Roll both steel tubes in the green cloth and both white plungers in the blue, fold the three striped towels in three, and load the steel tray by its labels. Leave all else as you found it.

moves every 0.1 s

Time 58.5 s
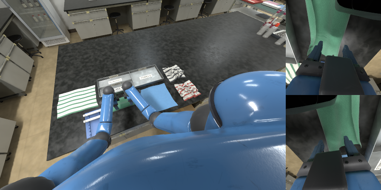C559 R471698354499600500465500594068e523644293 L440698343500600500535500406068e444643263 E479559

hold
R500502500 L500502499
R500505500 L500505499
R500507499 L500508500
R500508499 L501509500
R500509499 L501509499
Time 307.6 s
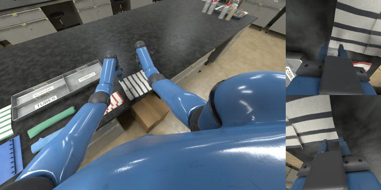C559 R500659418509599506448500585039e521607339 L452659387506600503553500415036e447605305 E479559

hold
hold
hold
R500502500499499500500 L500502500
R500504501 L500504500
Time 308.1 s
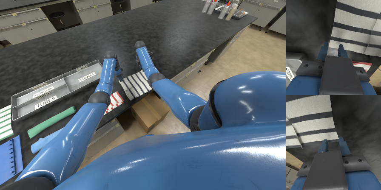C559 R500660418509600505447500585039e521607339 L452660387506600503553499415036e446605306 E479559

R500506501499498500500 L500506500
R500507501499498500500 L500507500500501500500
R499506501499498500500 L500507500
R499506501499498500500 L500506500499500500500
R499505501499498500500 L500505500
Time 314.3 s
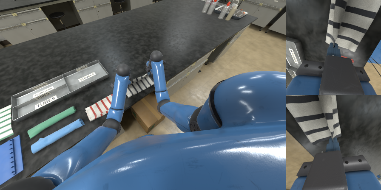C559 R515651394488595530450469581003e536638312 L466651364487595528550531419003e457633280 E479559

R507511488498500499500 L508512488498500499500
R507513488497500498500 L507513488497500499500
R506512490 L506512490497500499500
R505511492498500499500 L505510492497500499500
R503509495497500498500 L503509494497500499500
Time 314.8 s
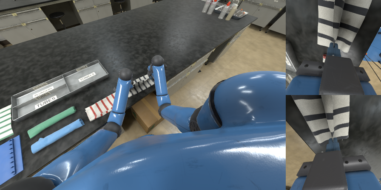C559 R518658389491596525449474582003e537641306 L469657359488597523550526418003e458636276 E479559

R502508496497500498500 L502508496497500499500
R501506497497500498500 L502507498497500499500
R501506498497500498500 L502506498496500499500
R501505498498500499500 L501504498497500499500
R501503498498500499500 L501503498498500499500
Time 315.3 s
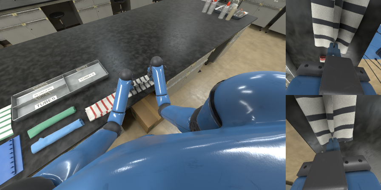C559 R519661387494598520449480583003e537641306 L470661357490598517551520416003e458635276 E479559

hold
R500500500 L500500500
hold
hold
R501500499 L500500499
R501500498 L501500498
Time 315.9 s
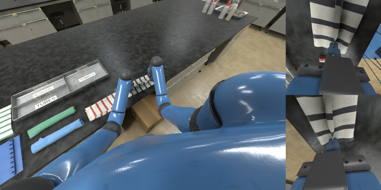C559 R519661387494598519449480583003e537641306 L470661357491598517551519416003e458635276 E479559

R501500497 L502500497
R502500497500500500510 L502500497500499500510
R502500497500500500504 L501500497500499500504
R502500497500500500507 L501500497500500500507
L502500497
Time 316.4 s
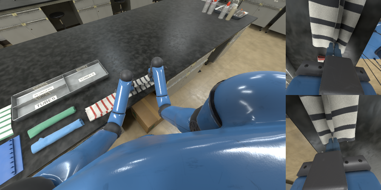C559 R520661386494598519449480583004e537642305 L471661356490598517551519416004e458636275 E479559

R501499498500500500515 L502499498500500500512
R502499497 L501499498
R502500497500500500514 L501499497500500500520
R502499497 L502500497
R502499497500500500503 L502500497500500500503
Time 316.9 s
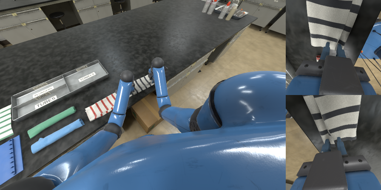C559 R521661384494598519449480583029e538642304 L472661354490598517551519416028e458636274 E479559

L501500497
R501500498 L502500497
R501500496 L503499498
R501500495 L503499498
R500499496501500500500 L504499498501500500500
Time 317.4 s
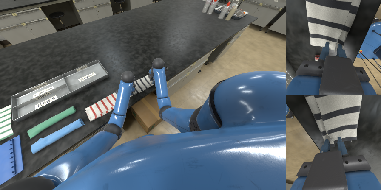C559 R521661382494598520449480583029e538643303 L473661353490598517552519417028e459637274 E479559

R499499496 L504500498
R499499496501500501500 L504500499501501500500
R499500497 L503500499
R500500498 L502499499501500500500
hold
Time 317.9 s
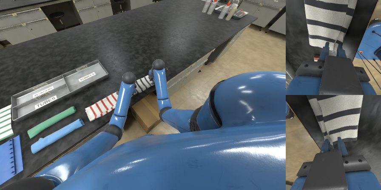C559 R521661381493598521449479583029e538644301 L475661352490598519551521417028e459637272 E479559

hold
hold
R502500499501500500500 L500500498501500499500
R503500497 L500500496
R505499496502500500500 L501500494502500500500
R505499495 L502500493
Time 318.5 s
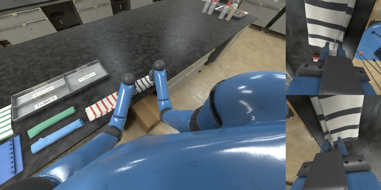C559 R522661380493597523449477583029e539644299 L475661351491597521551522417028e459639270 E479559

R505499495502500500500 L502500493502500501500
R505500495 L502499493
R505501495501501501500 L503501493501500500500
R505502495501500501497 L503502493501500500497
R504503495501500501500 L503502494501500501500
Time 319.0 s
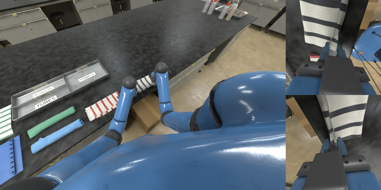C559 R525661377493597525449475582029e541646295 L477662347490597523551525418028e459641266 E479559

R503503495 L502503495
R502503497501500500500 L502504497
R501503498 L501503499
L501502499
R501501499 L501501499501500500500
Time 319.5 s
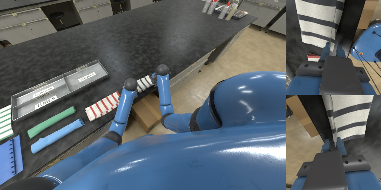C559 R526663376492596526449473582026e541647292 L477663346490597524551525418025e459642264 E479559

R501498499 L501497499502501500500
R500494499501500501500 L500494499502501500500
R500490499503500502500 L500491499504500500500
R500488500504500502503 L500488499505501500503
R501486500505500503500 L499486499506501500500
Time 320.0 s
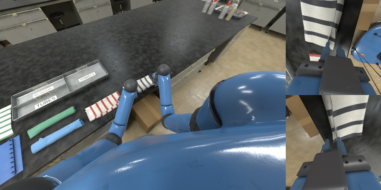C559 R526660375490595530450469581026e542647291 L478660345490595530550531419025e459643263 E479559

R501485501506500504506 L498485499508501500506
R502484502507500504500 L497484499509502501500
R503482502507500505504 L497482499510502501504
R503482502508500505500 L497482499511502501500
R503482502508500505503 L496482498510503501503
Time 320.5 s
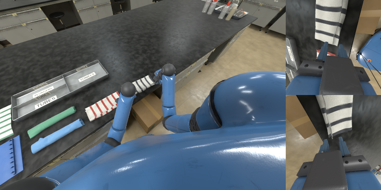C559 R527650376482589542453455576036e543648289 L476650345490588546547545424035e458645257 E479559

R503485502507500504500 L497485498509502501500
R502488502505500503500 L497488499507501501500
R501494501503500502500 L498494499504501501500
R500498501
hold
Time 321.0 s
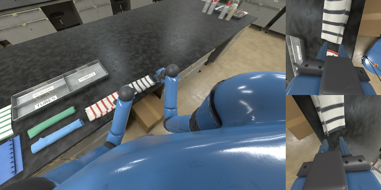C559 R528645377478584549456446572039e544648288 L475645344490583555544553428038e457646254 E479559

hold
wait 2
R500498500 L500498500
R500493500e500494502 L500493500e500494502
R500486500e500486501 L500486500e500486501
R500479499e500480501 L500479500e500480501
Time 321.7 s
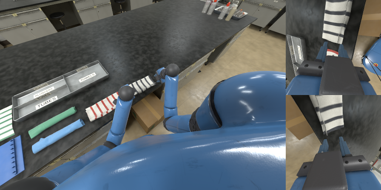C559 R528645377478584549456447572039e544648288 L475645344490583555544553428038e457646254 E479559

R500474499e500478503 L500474500e501478503
R500475500e500478503 L500475500e501478503
R500477500e500479502 L500478500e500479501
R500479500e500480501 L500480500e500480500
R500480500e500480500 L500480499e500480500
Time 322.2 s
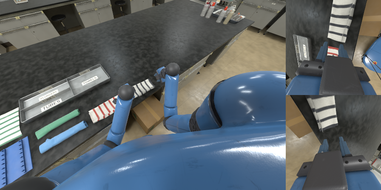C559 R528643377478584549456447572039e544648290 L475643344490583555544553428038e457646255 E479559

R500481500e500480499 L500480499e500480499
R500480500e500480500 L500480500e500480500
R500480500e500480500 L500481500e500480500
R500481500e500480499 L500481500e499480499
R500482500e500480498 L500482500e499480499
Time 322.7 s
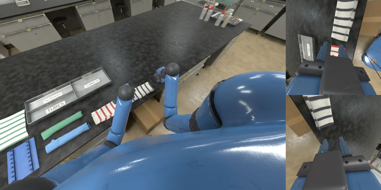C559 R528643377478584549456447572039e544648290 L475643344490583555544553428038e457646255 E479559

R500485499e500481496 L500485500e499481497
R500491499e500487496 L500491499e498487497
hold
hold
L500499501
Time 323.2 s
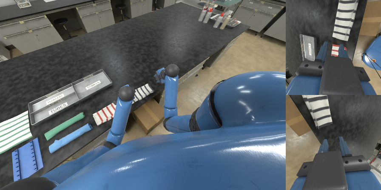C559 R528645377478584549456447572039e544648288 L475645344490583555544553428038e457646254 E479559

hold
R500499500
E506499
E522496
E548492
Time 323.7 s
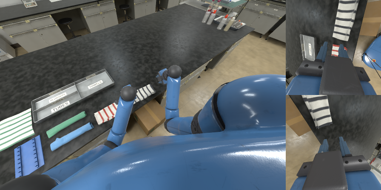C558 R535645375481584550459447574039e547648286 L481645345493583556540553426038e458646256 E482558

E578487
E607482
E631478
E649475
E660473
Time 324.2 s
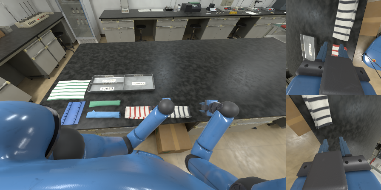C552 R613647324514584552512447584039e569650246 L551647333528583549488553416038e480648275 E518552

E665472
E662473
E653475
E636478
E613481
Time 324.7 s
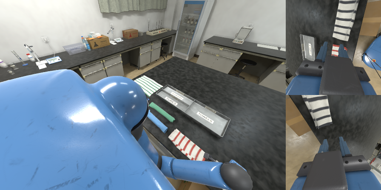C544 R644650208548584524570447548039e556653188 L609650260555583512430553453038e518651274 E566544

E584486
E552491
hold
hold
hold
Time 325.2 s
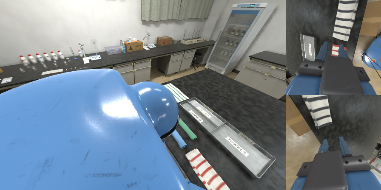C542 R635651174552584512579447530039e545654175 L613651232556583499421553471038e528652268 E580542

hold
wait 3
E491502
E470507
E439514
E407521
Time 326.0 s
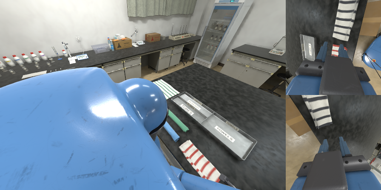C544 R642650196550584520574447542039e553653183 L611650250556583507426553459038e522651272 E571544

E379527
E359532
E348534
E346535
E354533
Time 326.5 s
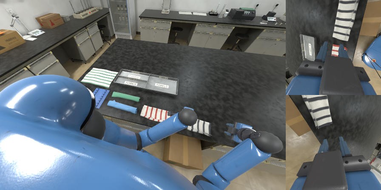C554 R625646308522584549523447581039e570650236 L565646325535583544476553419038e486648278 E526554

E372529
E398523
E431515
hold
hold
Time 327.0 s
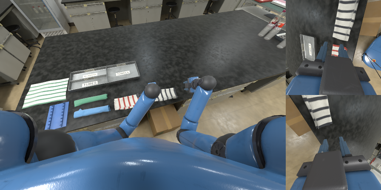C560 R580645356498584554486447583039e562648268 L518645346512583555514553417038e467646269 E501560

hold
hold
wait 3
B499501500
B497505500
B493512500
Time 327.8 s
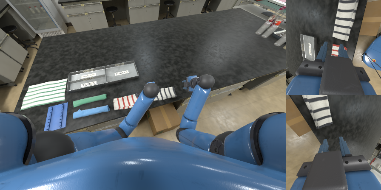C560 R578645357497584554485447583039e561648269 L517645346511583555515553417038e467646269 E500560

B488520500
B484526500
L496498498500500499500 B481531500
B478536500
B475541500
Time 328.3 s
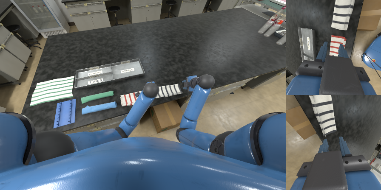C560 R578645357497584554485447583039e563648270 L517645346511583555515553417038e469646270 E500560

L500500499 B473543500
B472545500
B471547500
B471548501
B471547501
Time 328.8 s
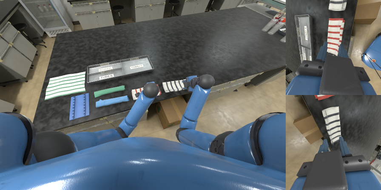C560 R579645357497584554485446583039e564648270 L517645346512583555515553417038e470646270 E500560

B472545500
B474542500
B476539500
B479535500
B482530500
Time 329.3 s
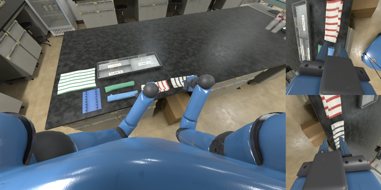C560 R579645357498584554485446583039e563648270 L517645346512583555515553417038e469646270 E500560

B485524500
B489518500
B493512500
hold
B498502500
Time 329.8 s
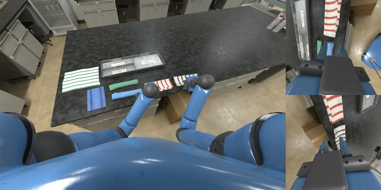C560 R579644357498584554485446583039e562648269 L517645346512583555515553417038e468646269 E500560

B497504498
B495509497
B493514495
B490518494
B488522493
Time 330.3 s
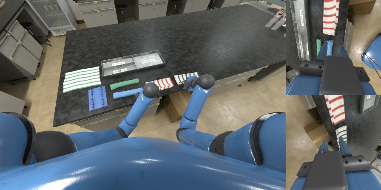C560 R579645357497584554485447583039e562648269 L517645346512583555515553417038e468646269 E500560

B486525492
B484528490
B483531488
B481534488
B480537487
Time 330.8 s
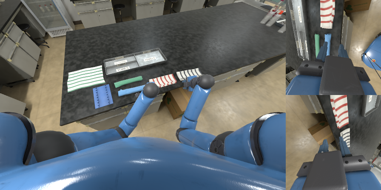C560 R578645357497584554485447583039e563648270 L517645346511583555515553417038e468646270 E500560

B478540486
B477543485
B475545484
B475546483
B474548483
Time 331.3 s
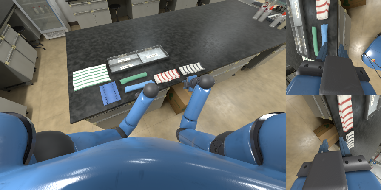C560 R578645357497584554485446583039e563648271 L517645346512583555515553417038e469646270 E500560

B473550483
B472551482
B472552481
B472552481
B471552482
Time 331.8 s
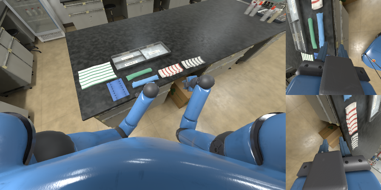C560 R579645357497584554485446583039e564648271 L517645346512583555515553417038e470646270 E500560

B471552482
B472552482
B473551482
B473550482
B473548482
